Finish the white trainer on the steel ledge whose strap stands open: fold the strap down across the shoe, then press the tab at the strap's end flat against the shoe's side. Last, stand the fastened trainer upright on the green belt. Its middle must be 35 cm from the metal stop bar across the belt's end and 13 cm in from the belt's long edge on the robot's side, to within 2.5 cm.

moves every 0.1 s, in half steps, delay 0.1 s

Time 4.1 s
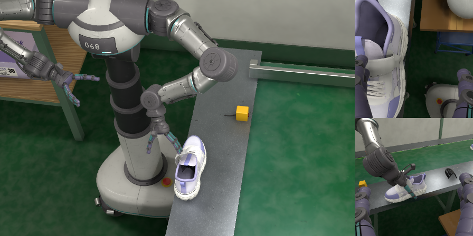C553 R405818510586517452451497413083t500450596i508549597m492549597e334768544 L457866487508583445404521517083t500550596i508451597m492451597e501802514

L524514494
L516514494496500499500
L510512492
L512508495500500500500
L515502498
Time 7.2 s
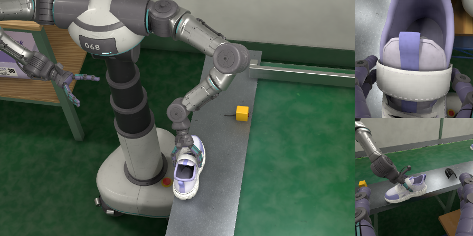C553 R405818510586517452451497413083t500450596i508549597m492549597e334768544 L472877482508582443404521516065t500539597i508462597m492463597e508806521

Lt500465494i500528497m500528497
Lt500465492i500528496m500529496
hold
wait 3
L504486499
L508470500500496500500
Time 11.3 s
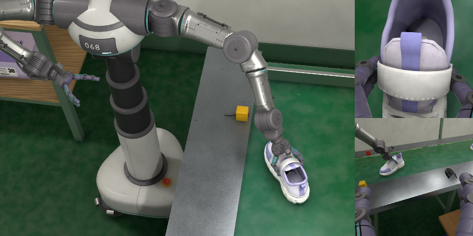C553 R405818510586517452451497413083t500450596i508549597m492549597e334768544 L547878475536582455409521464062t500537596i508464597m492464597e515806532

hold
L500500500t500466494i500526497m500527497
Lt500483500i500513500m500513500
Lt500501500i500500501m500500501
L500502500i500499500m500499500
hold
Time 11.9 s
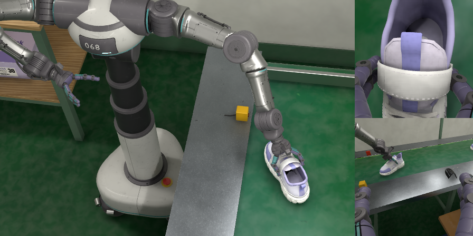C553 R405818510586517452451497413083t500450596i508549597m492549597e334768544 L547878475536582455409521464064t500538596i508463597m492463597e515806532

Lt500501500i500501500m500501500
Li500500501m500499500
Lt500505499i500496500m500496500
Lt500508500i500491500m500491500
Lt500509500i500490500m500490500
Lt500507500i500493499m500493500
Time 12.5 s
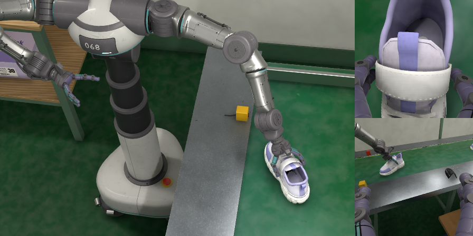C553 R405818510586517452451497413083t500450596i508549597m492549597e334768544 L547879475536582455409521464075t500544596i508457597m492457597e515806532

hold
Lt500501500i500501500
Lm500501500
hold
L500498500
hold
L499490504
L497480505
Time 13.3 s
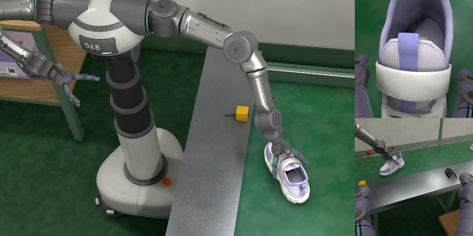C553 R405818510586517452451497413083t500450596i508549597m492549597e334768544 L547878475536582455409521464083t500550596i508451597m492451597e515805533

L494466509
L490450514
L485438517
L482428522501500502500
L479424523503500503500
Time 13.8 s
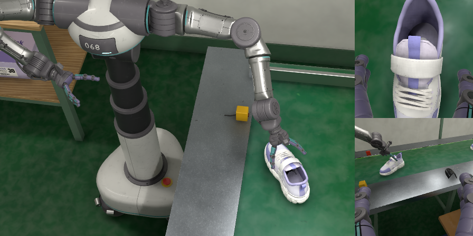C553 R405818510586517452451497413083t500450596i508549597m492549597e334768544 L545867478536582455409521464083t500550596i508451597m492451597e520805545

L481426524505500503500
L484436523505500503500
L487448519503500503500
L493468512
L497488505
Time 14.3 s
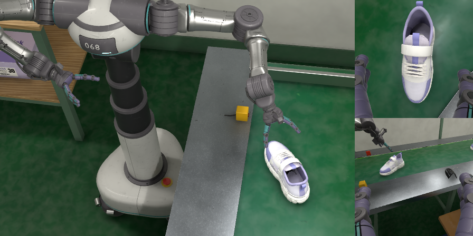C553 R405818510586516452451497413083t500450596i508549597m492549597e334768544 L540849484534584458408519465083t500550596i508451597m492451597e521810558

hold
hold
hold
hold
hold
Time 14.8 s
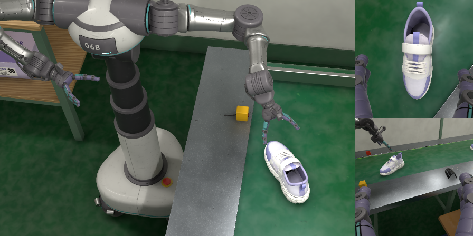C553 R405818510586517452451497413083t500450596i508549597m492549597e334768544 L540847485534584458408519465083t500550596i508451597m492451597e521810558

hold
hold
hold
hold
hold
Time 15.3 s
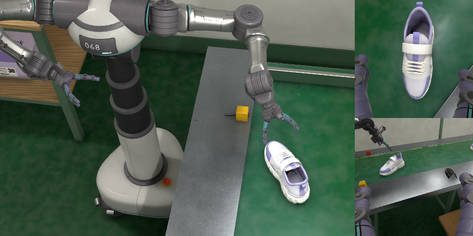C553 R405818510586517452451497413083t500450596i508549597m492549597e334768544 L540847485534584458408519465083t500550596i508451597m492451597e521810558

done
